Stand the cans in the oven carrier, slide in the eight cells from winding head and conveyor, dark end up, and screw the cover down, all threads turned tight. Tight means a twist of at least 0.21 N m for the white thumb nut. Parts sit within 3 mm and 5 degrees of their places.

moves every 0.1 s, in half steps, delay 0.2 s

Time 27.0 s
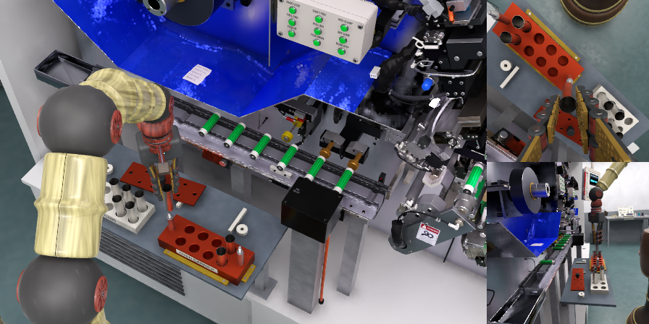C551 R455808477499600500403499474023e443669399

R595528457
R562564472
R528584485
R509578495
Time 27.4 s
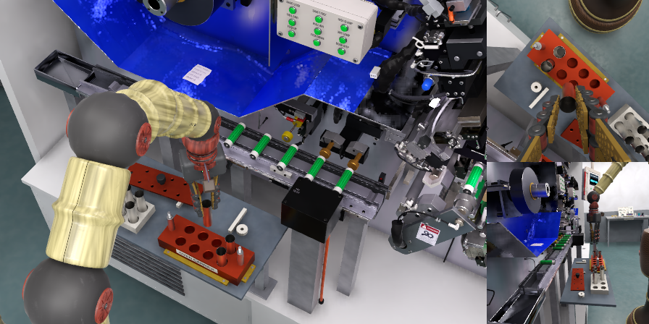C551 R475815469499600500403499474023e453672399

R500550496
R498520494
hold
R500496496
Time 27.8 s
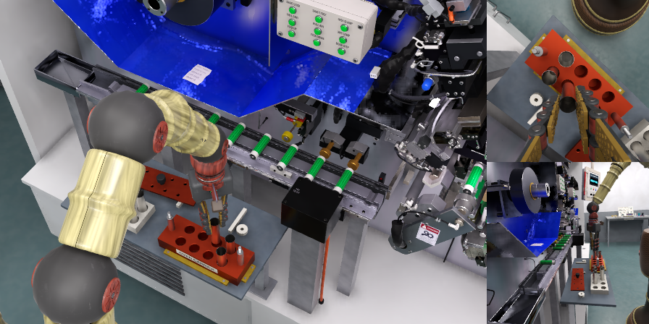C551 R477828469500600500403500474023e455677405

hold
hold
R502508499
R501520497
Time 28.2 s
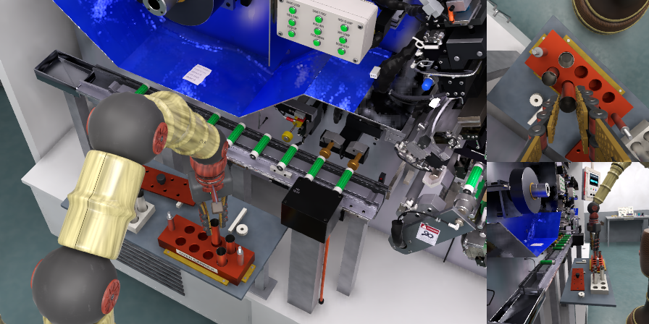C551 R477828469500600500403500474023e455678405

R500528496
R501530497
R501528497
R499524498
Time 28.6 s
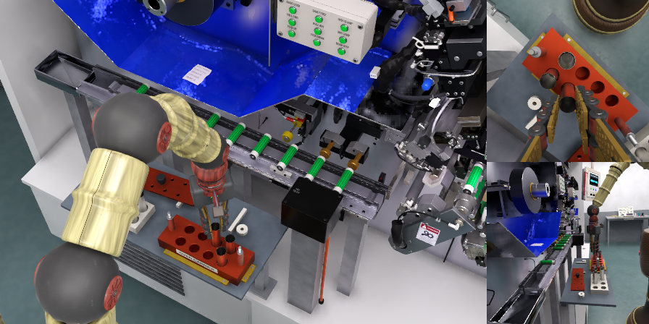C551 R477834469500600499403500474023e456681408

R499512496
hold
hold
R501498497
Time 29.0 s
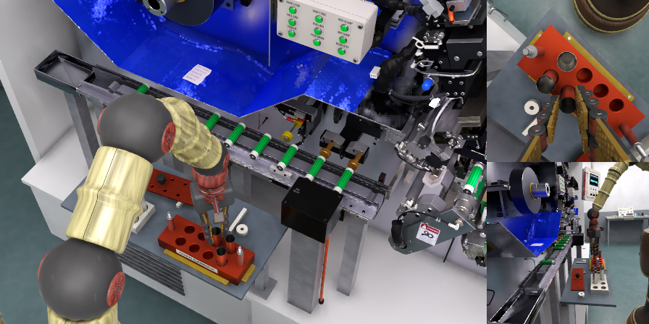C551 R477837469500600500403500474023e457683410

R501498497500500500513
hold
hold
hold
R499496498
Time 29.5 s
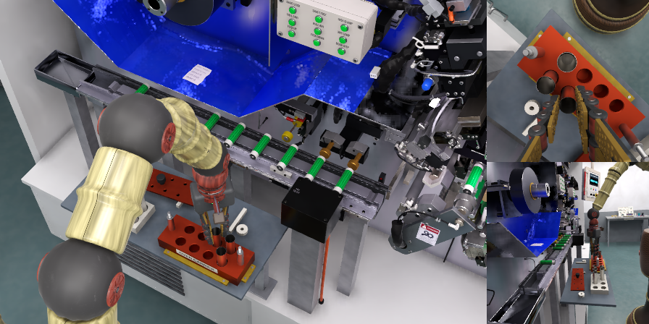C551 R477838469500600500403500474026e457683410

hold
R499490498
R499464498
R496436500
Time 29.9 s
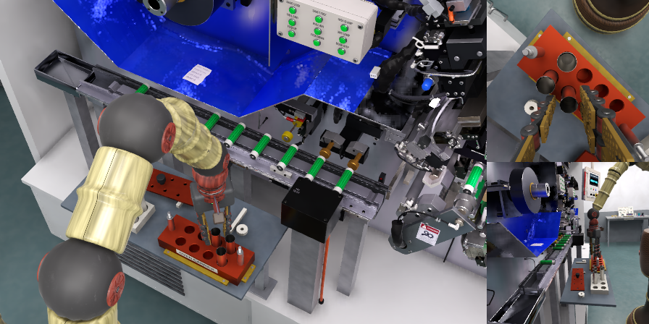C551 R477837469500600500403500474036e457683410

R472426515
R441434531
R413460548
R400484558
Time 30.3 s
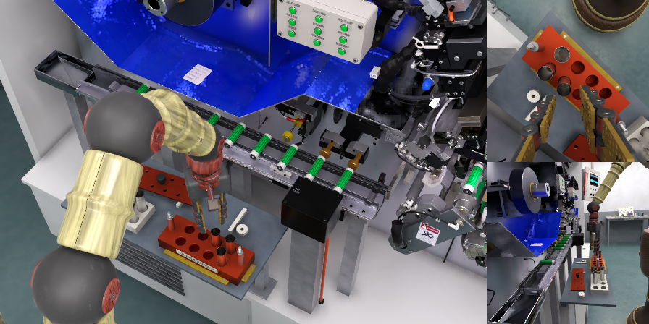C551 R471824472501600500403501474036e451676405

R396500559
R396500559
R396496557
R395496555
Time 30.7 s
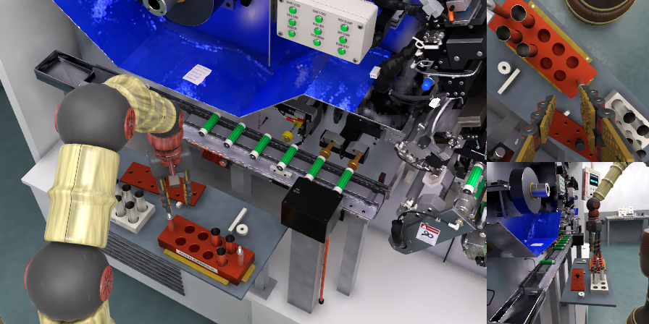C551 R448822486501600499403501474036e440679411

R396498557
R396498559
R396502559
R401508555
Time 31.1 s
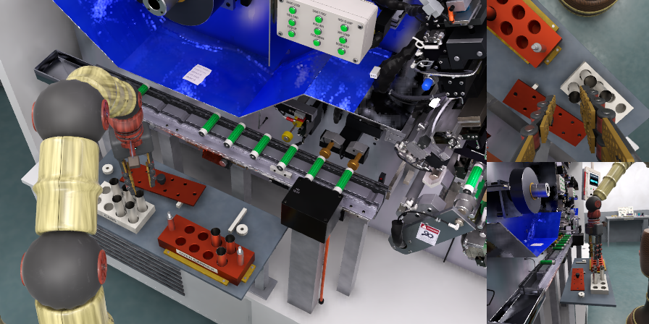C551 R425822499501600499403501474036e429684419

R433526537
R468538517
R492528501
R499506498
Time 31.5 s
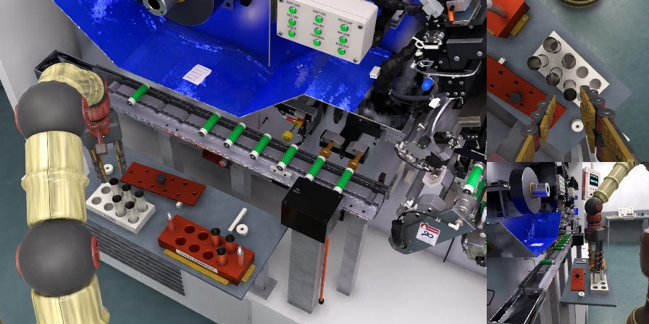C551 R410828508501600499403501474036e422693426

hold
hold
R501516497
R502532499500500500484
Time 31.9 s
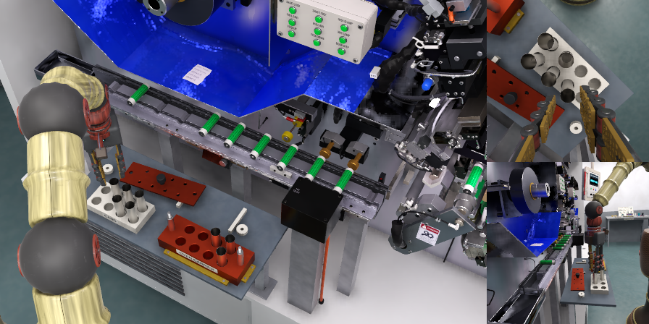C551 R410829508500600500403500474036e421693426

R501538497
R502528499
R500516496
hold
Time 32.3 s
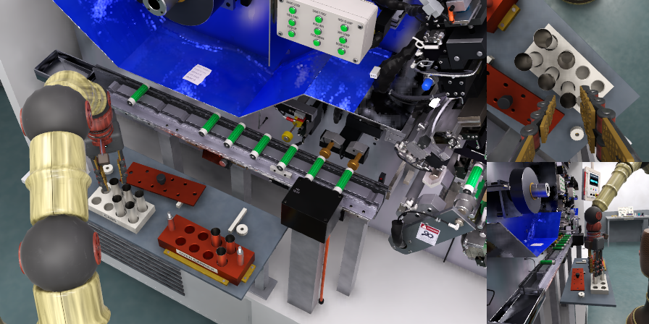C551 R410837508500600499403500474036e421698429

hold
hold
hold
R501496497500500500495
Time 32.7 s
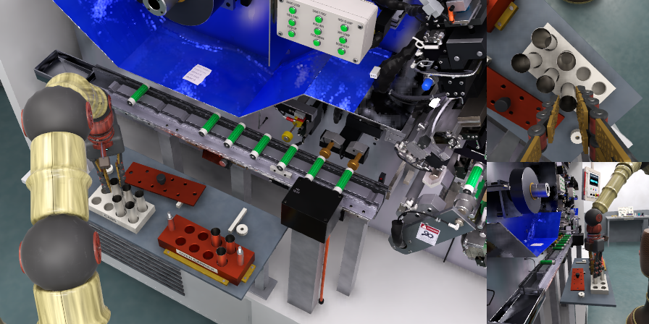C551 R410837508500600500403500474023e421698429

hold
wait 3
R499466498
R499434498
R499406498
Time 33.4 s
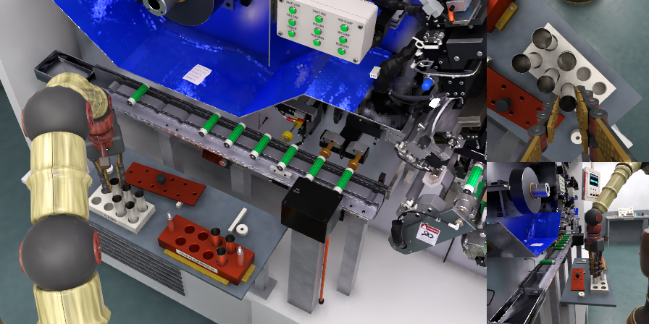C551 R410835508500600500403500474023e421697429

R503396492
R520396484
R541414467
R569448446
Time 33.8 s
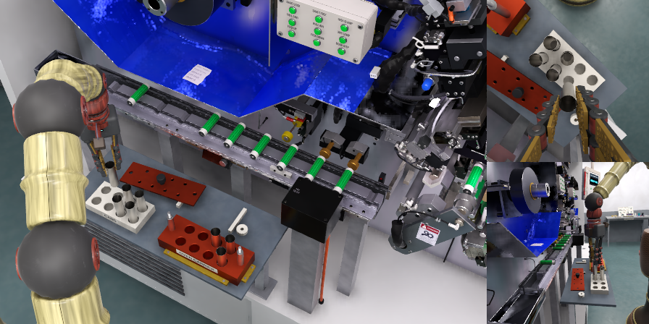C551 R412815506500600500403500474023e423685420

R591478429
R600496419
R598496420
R598496420
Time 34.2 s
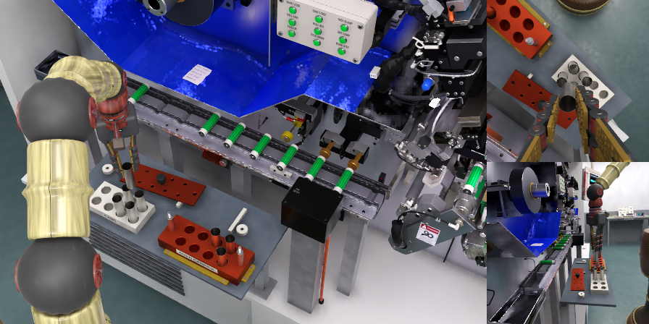C551 R430808493499600500403500474023e432675409

R598496422499500498500
R598498422
R599498422
R598502420
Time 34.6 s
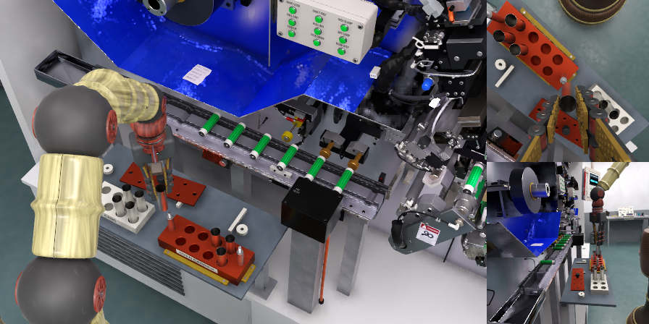C551 R451808476499600501403499474023e441669398

R593512424
R567546446
R537578469
R515584488
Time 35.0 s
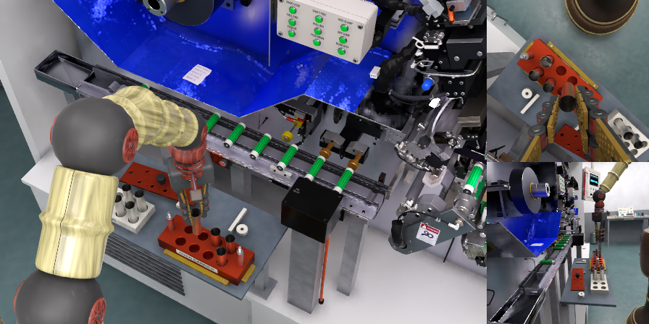C551 R470813461499600501403499474023e449668392

R503566497
R499534496
R498508494
hold
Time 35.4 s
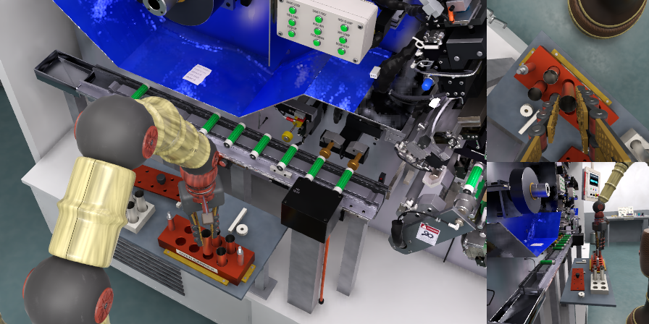C551 R472828460500600499403500474023e452675400

hold
R501510497
R501522497
R501528497
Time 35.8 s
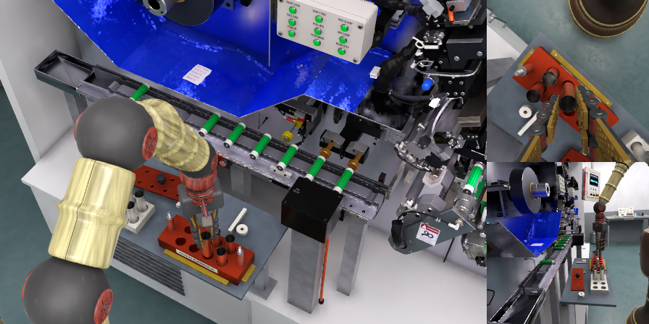C551 R472828460500600500403500474023e452675400

R499526498
R499526498
R499522496
R499512496
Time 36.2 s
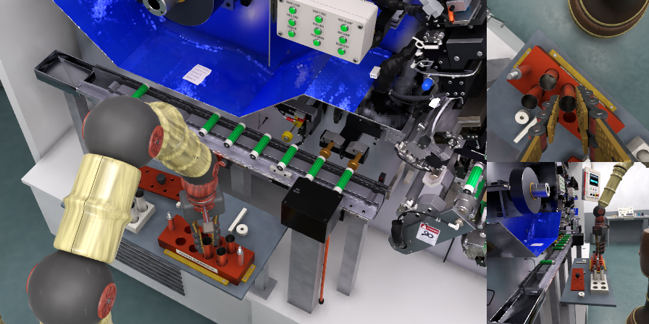C551 R472835460500600500403500474023e454679404

hold
hold
R501496497
R501496497500500500513
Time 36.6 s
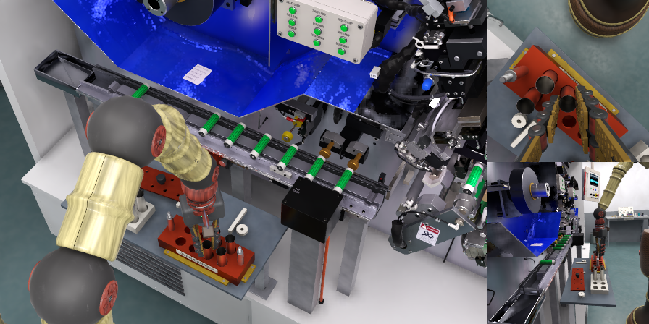C551 R472837460500600500403500474023e454680405

hold
hold
hold
hold
hold
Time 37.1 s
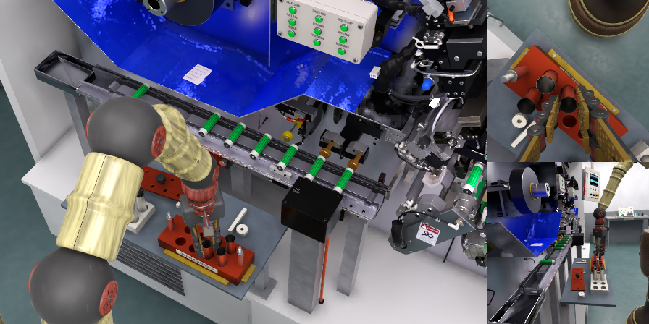C551 R472837460500600500403500474032e454680405

R499492498
R499464498
R494434500
R468424517
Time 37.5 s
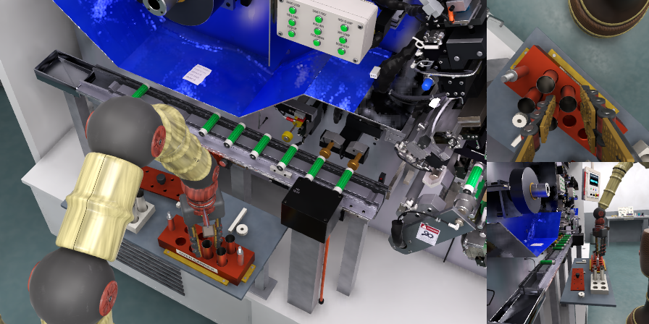C551 R472835460500600500403500474036e453678404

R436436535
R409464552
R397488561
R393498562
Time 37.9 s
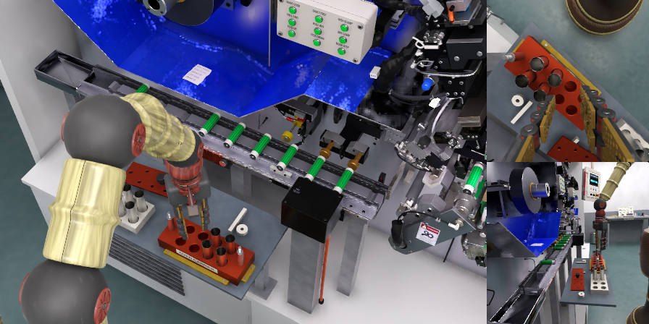C551 R459822467501600500403501474036e445673401

R393498562
R392496560
R392496560
R392500560
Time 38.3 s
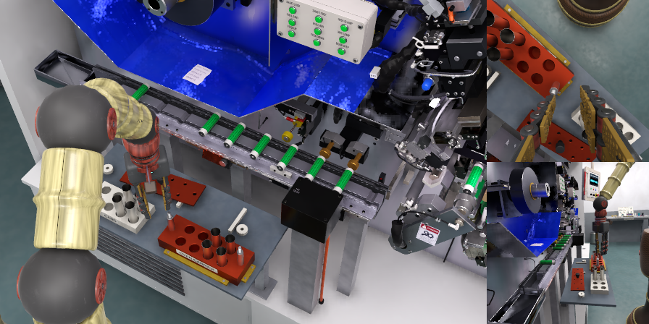C551 R436822481501600499403501474036e434677408

R398508558
R428526541
R462540519
R487528505
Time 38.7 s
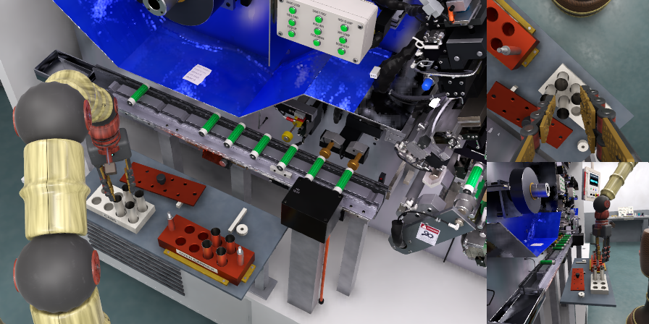C551 R415825493501600499403501474036e424684417

hold
hold
hold
R500516496
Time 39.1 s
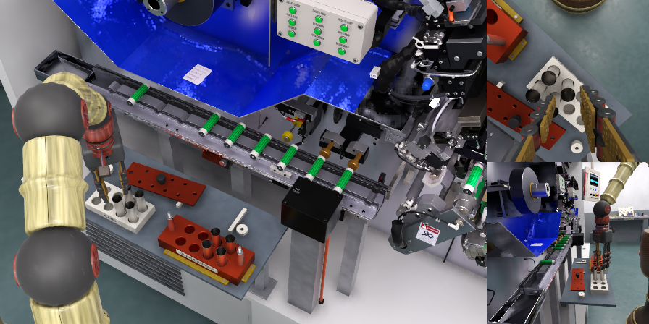C551 R414828494500600500403500474036e423686419

R502532495500502500484
R502538495
R501528497
R500516496
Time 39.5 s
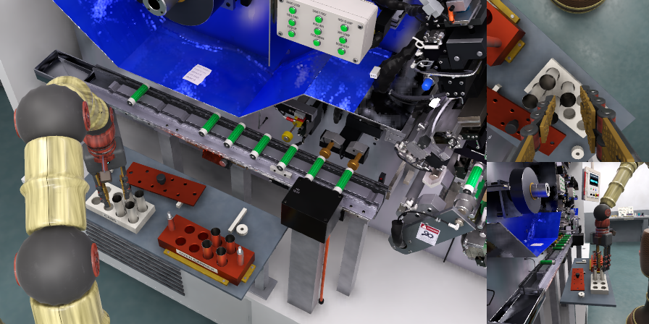C551 R414835494500600499403500475036e423690421

hold
hold
R499494498
hold
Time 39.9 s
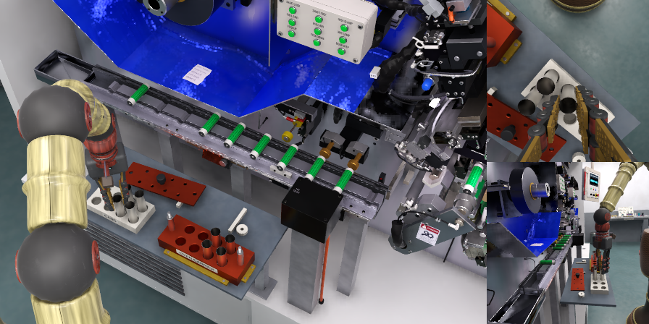C551 R414837494500600500403500475023e423691422

R499496498500500500496
R501492497
R501468497
R499440498
R499414498
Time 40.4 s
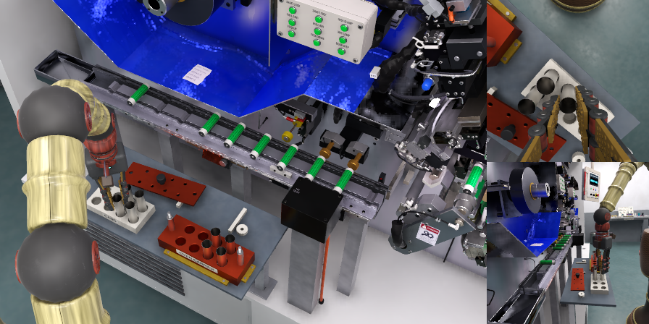C551 R414836494500600500403500475023e423690421

R502402495
R516400492
R535410486
R567444474
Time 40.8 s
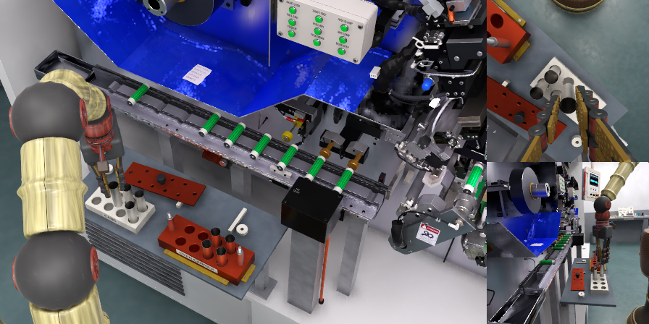C551 R414818494500600500403500475023e425679412

R597476463
R611494455
R611494455
R611496453
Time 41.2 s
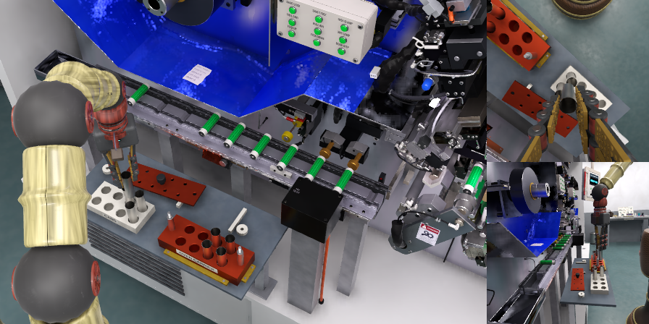C551 R431808488499600500403499475023e434672405

R609498454
R608506457
R600518460
R570550471499498498500
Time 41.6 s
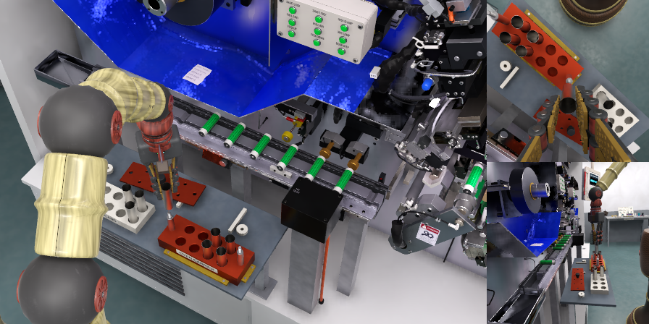C551 R455808479499600500403499475023e444670400

R537578484
R512582493
R501562497
R498532494
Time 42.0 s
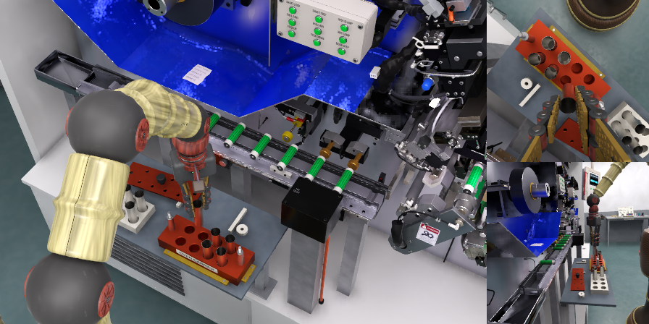C551 R468821474499600499403499474023e450676405

hold
hold
hold
R501510497
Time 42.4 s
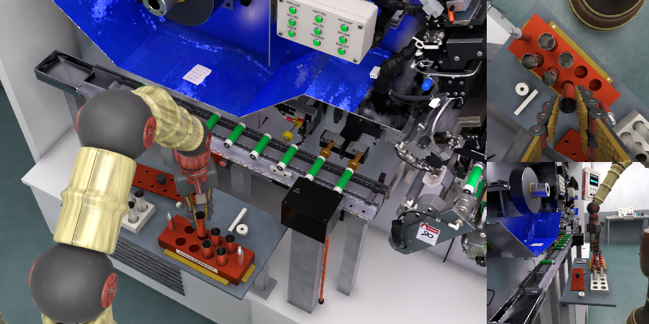C551 R468827473500600500403500474023e451678407

R503520497
R503528497
R501528497
R500528496
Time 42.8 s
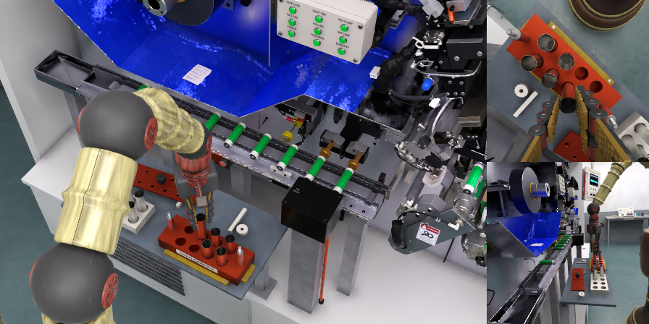C551 R468831473500600499403500474023e451681409

R499522496
R499512498
hold
hold
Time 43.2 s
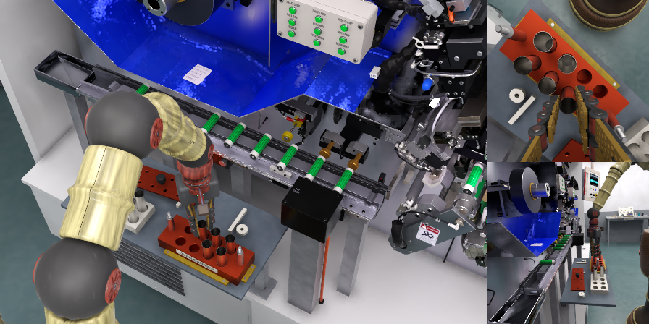C551 R468837473500600499403500474023e452684412

R500496496
hold
hold
R499496498500500500513
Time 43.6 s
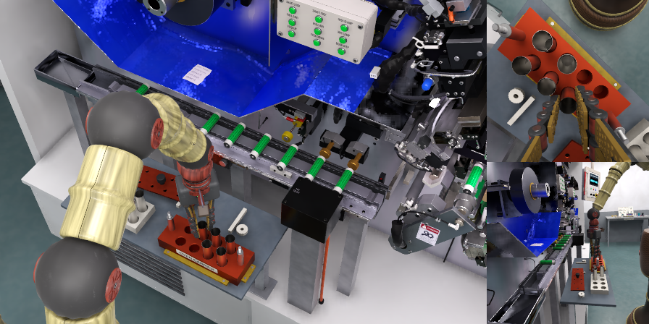C551 R468837473500600500403500474023e452684412

hold
hold
hold
hold
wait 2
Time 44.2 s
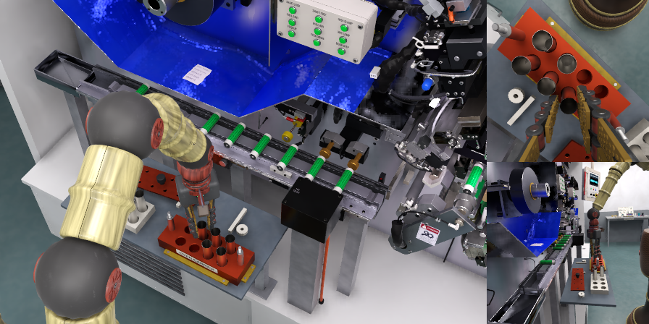C551 R468837473500600500403500474035e452684412

hold
R501482497
R501456497
R487432505
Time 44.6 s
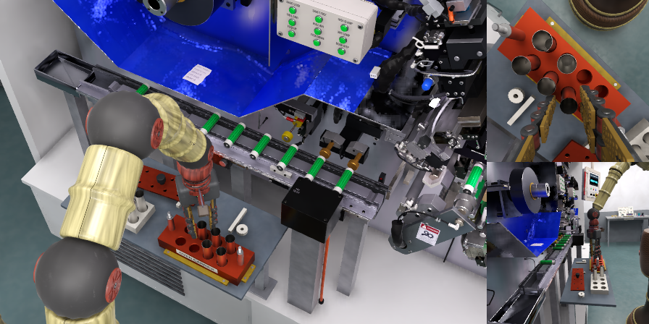C551 R468836473500600499403500474036e452684411

R463424516
R438440534
R417472547
R406494555
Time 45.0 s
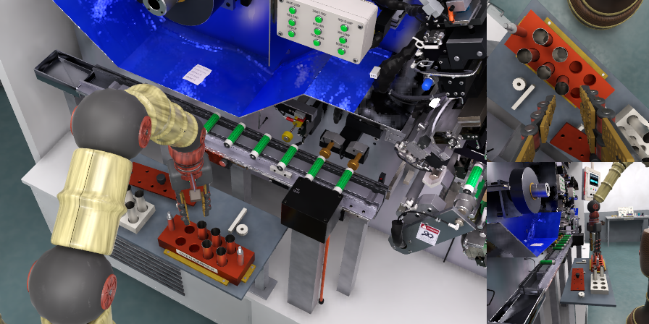C551 R461822477500600500403500474036e447677407

R404500556
R403496554
R402496552
R404500552
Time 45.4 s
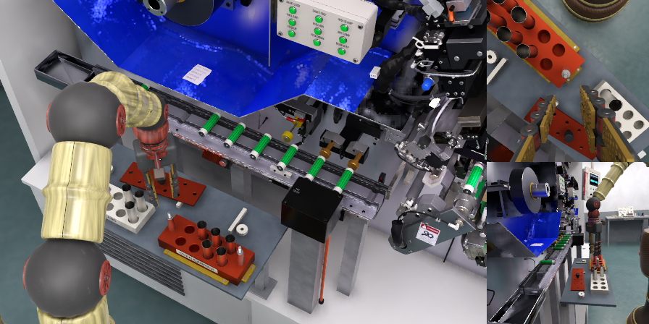C551 R440822490501600499403501474036e437681414

R405506554
R425516544
R457534523
R485532506
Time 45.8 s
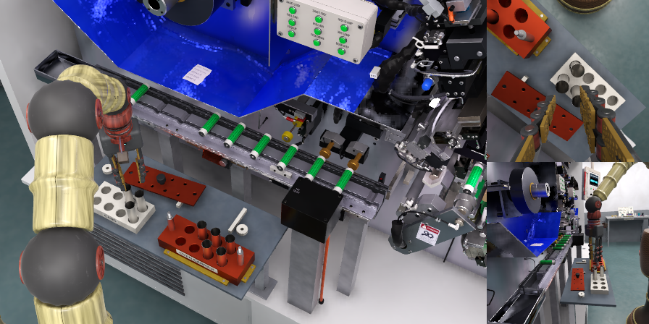C551 R421824501501600499403501474036e427687421

R497514499
R501498497
Re500500511
hold
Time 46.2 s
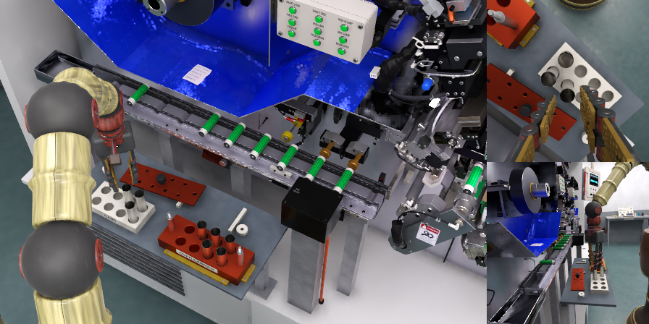C551 R419829503500600500403500474036e426690423

hold
hold
R501514497
R501532497500500500484
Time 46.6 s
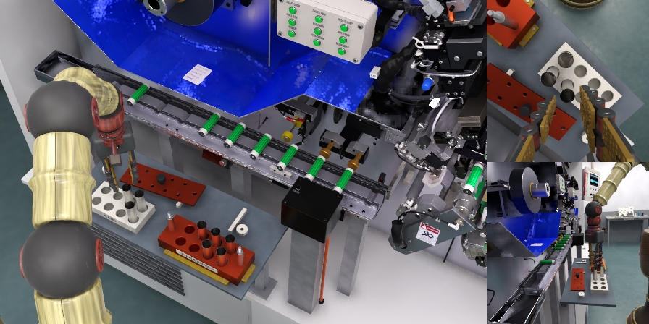C551 R418829503500600500403500474036e426690424

R501540497
R500532500
R499514498502500499500
hold
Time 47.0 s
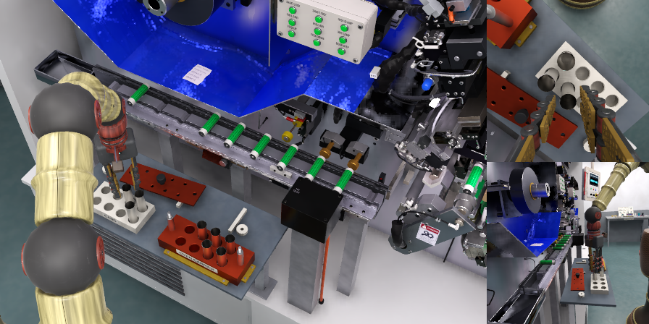C551 R419837503500600499403500474036e426695427

hold
hold
hold
hold
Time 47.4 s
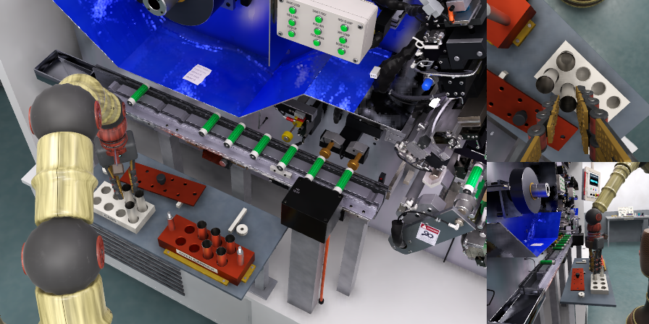C551 R419837503500600500403500474024e426695427

R501498497500500500495
hold
hold
hold
R499470498
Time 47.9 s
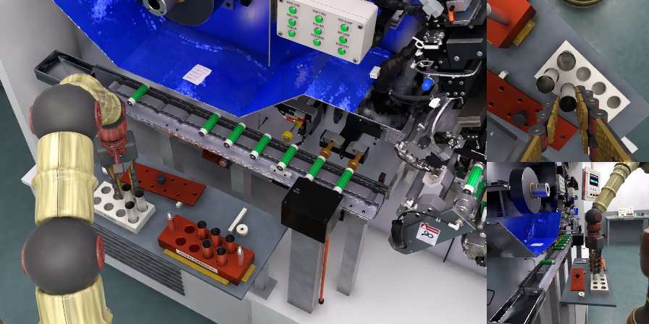C551 R419837503500600500403500474023e426695427

R499440498
R499410498
R502400493
R512398487
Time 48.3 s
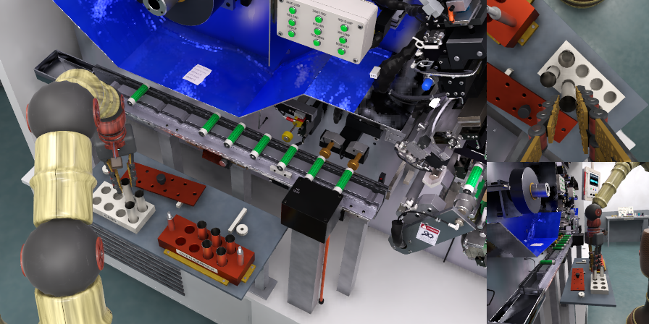C551 R419827503500600500403500474023e426688423

R527408475
R554440451
R581474431
R591492420
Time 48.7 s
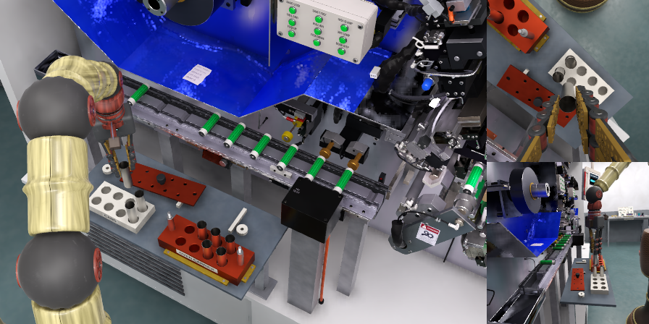C551 R425809497500600500403500474023e430677412

R591494420
R589496419
R588498421
R588504421
